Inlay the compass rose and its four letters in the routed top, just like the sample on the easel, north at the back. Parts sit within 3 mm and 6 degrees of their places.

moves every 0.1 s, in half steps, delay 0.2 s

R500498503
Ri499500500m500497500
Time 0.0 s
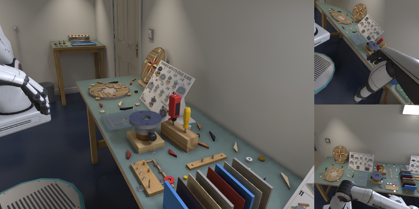C524 R400576402501600500569500573136t521485675i530648677m506649678r482650673l460647646e346492469

Ri497500500m500473498r500485502l500497502
Ri494500500m501438479r501441491l502469509
Ri493500499m502425446r502417458l509424494
Rm503448440r503433425l510416454
Rm502480460r501473439l505452435
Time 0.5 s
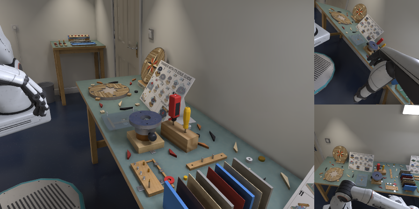C524 R400576402501600500569500573125t521485675i526648677m506613672r482623674l461636651e346492469

Rr501495473l502489451
Rm500499492r501500497l500500484
Ri500501500m500500494r501500495l501500494
R500494503t500506501i500496500
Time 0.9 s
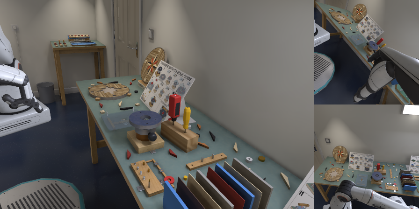C524 R400576402501600500569500573097t521484675i522643678m509562612r485557599l469555591e346492469

R501488504t500511501i500490500m500500498
R510486510500504500500t500514501i500488500
R523490523501508502500t500513500i500489500
R539494538502514503500t500512500i500488500
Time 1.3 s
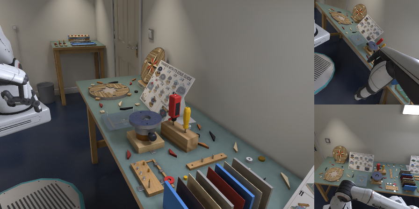C524 R400575402501600500569499573087t522491676i522637678m509562606r486557594l470555585e346492469

R553496551504520502500t500512500i500489500
R566498563506524501500t500512500i500489500
R577498575506528501500t500511500i500488494
R587498583506532501500t500509498i500488488
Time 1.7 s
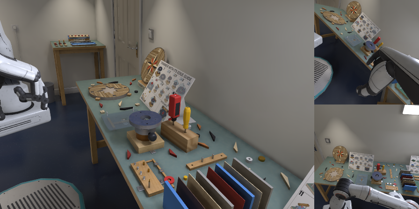C524 R407574409499600502576499565063t522508677i522621678m509562605r486557594l470555585e346490474

R590498586506534501500t500509493i501489480
R592498587506534498500t500510485i501490485
R594498588508534497500t500507486i501492492
R591498588508534497500i501497499
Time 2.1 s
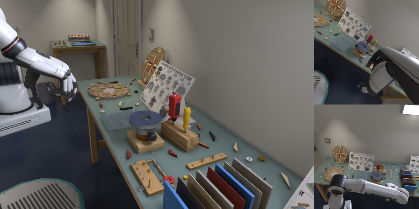C524 R425574425496600508589500547040t522522674i522604664m509562605r486557594l470555585e345488484

R591498588507536495500t501505492i500497500
R592498587507536495500
R594498588508536494500t501504496
R590498586508534494500t501503499
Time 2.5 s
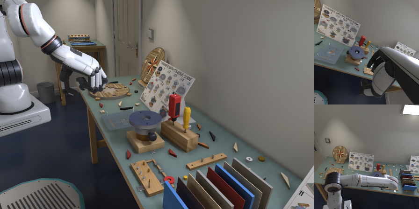C524 R445574444498599514597498523028t522530659i524597657m509562605r486557594l470555585e343486492

R591498588507534493500
R587498586505534494500t500502499i500499499
R585498582505534494500t500503500i500500499
R578498577506530491500
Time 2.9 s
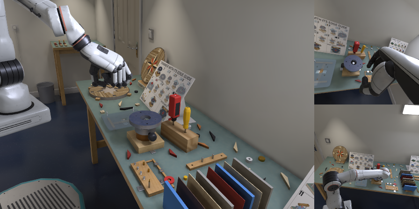C524 R465574463503598520600497497023t523535655i524596657m509562605r486557594l470555585e343486495

R574498570506528491500
R568496565505526494500
R562498561505524494500
R557498557503522493500
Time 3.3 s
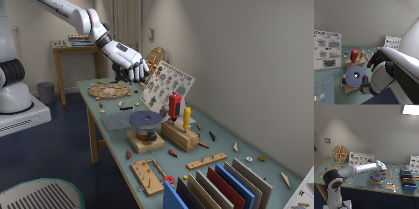C524 R483574480511597523596495474020t524538655i524596656m509562605r486557594l470555585e347487496

R556498556503522493500
R555498554504522495500
R555500554504522495500
R559500559504522495500
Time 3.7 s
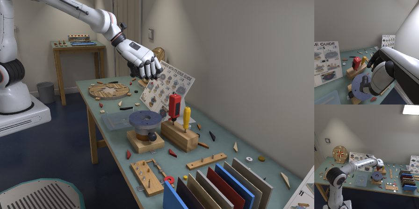C524 R496574492518596524590494458020t524538655i524596656m509562605r486557594l470555585e354488497

R561498562504522492500
R560498561504524492500
R559498559503524493500
R553500551504520495500
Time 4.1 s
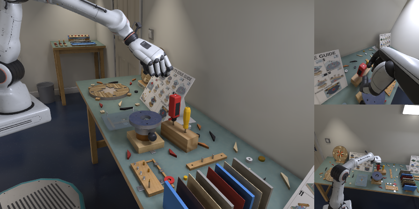C524 R509574505524594523582493443020t524538655i524596656m509562605r486557594l470555585e364490500

R541500542504516495500
R527502528502512496500
R515504519500508497500
R506506508
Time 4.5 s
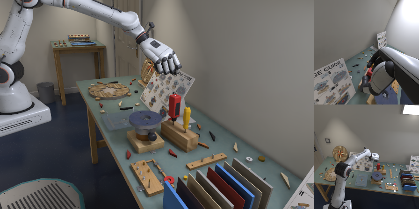C524 R521574516530593522572492431020t524538655i524596656m509562605r486557594l470555585e375495505

hold
R497498500
hold
hold
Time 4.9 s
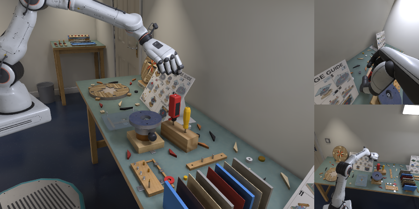C524 R523575518532592521570492429020t524538655i524596656m509562605r486557594l470555585e378497507

hold
hold
R496496498
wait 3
R496496501
R496486501e498488501
R497468500e500472500
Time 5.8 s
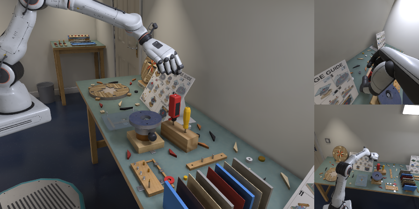C524 R523575518532592521570492429020t524538655i524596656m509562605r486557594l470555585e377496507

R499456498e500460500
R497458500e500458500
R497468500e500466500
R497482500
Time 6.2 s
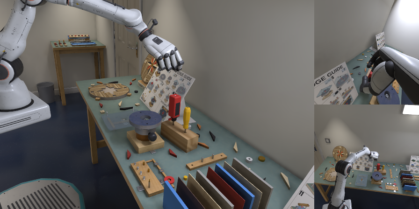C524 R523569518532592521570492429020t524538655i524596656m509562605r486557594l470555585e377491507

R497496500
hold
hold
hold
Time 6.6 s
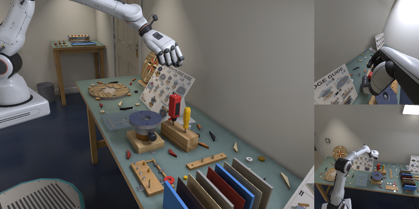C524 R523566518532592521570492429020t524538655i524596656m509562605r486557594l470555585e377487507

hold
B504497497
B511492492
B521486486
R503502500500500500500 B529479481
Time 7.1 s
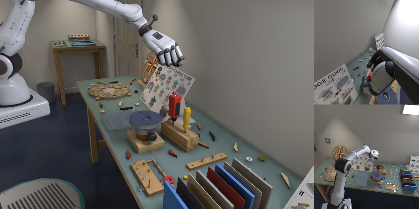C524 R523565518532592521569492429020t524538655i524596656m509562605r486557594l470555585e378487507

B537473476
B542469472
B546466468
B550462465
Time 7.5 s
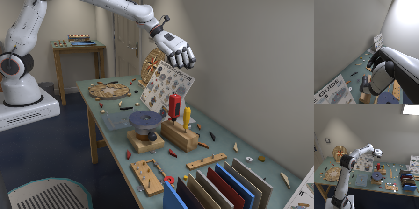C524 R539565509534592519565491425020t524538655i524596656m509562605r486557594l470555585e393487506

R499498498 B553460463
B554460463
B554460463
B550463465
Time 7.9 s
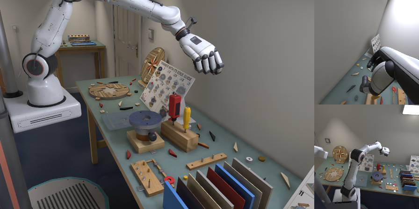C524 R567566491535592515557492419020t524538655i524596656m509562605r486557594l470555585e421487503

B547465467
B542469471
B537473475
B530479479
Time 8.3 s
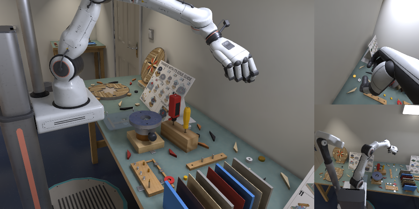C524 R593566469536592512548492413020t524538655i524596656m509562605r486557594l470555585e449487497

B522484484
B513490491
B505496497
hold
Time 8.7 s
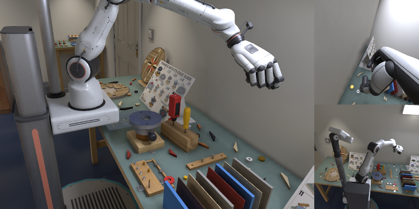C524 R608566455537592509543492410020t524538655i524596656m509562605r486557594l470555585e466487492

hold
hold
hold
hold
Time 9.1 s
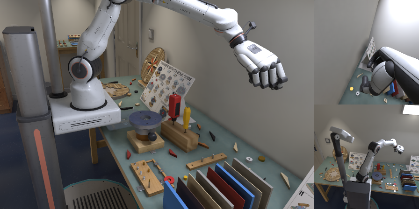C524 R609565453537592509542492410020t524538655i524596656m509562605r486557594l470555585e467487491

hold
R497504500
R497514500
R499528498500498500500
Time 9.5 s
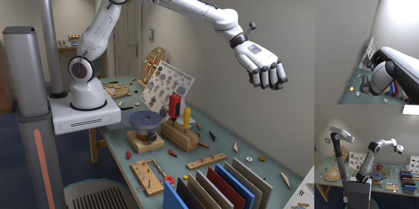C524 R609566453537592509542492410020t524538655i524596656m509562605r486557594l470555585e468487491

R500540500
R500556500500498500500
R500568500500498500500
R504582499500496500500
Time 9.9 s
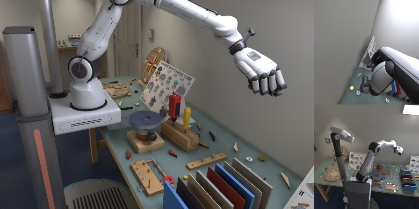C524 R610573453537592509543492410020t524538655i524596656m509562605r486557594l470555585e469488491

R504596499
R506604501500498497500
R504608502500496497500
R505610504
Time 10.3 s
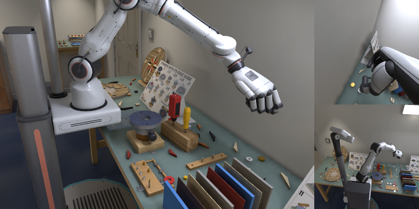C524 R611592453536593510545492411020t524538655i524596656m509562605r486557594l470555585e475492489

R505610504
R507610507500500497500
R511604512502500496500
R517596517
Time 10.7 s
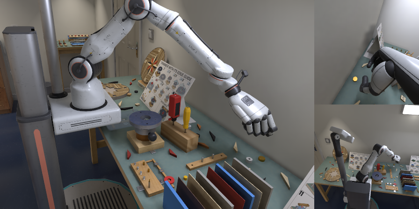C524 R613617454536592511547492412020t524538655i524596656m509562605r486557594l470555585e486500487

R522580521500502497500
R526552523500504497500
R525526522499508498500
R518504515497508500500
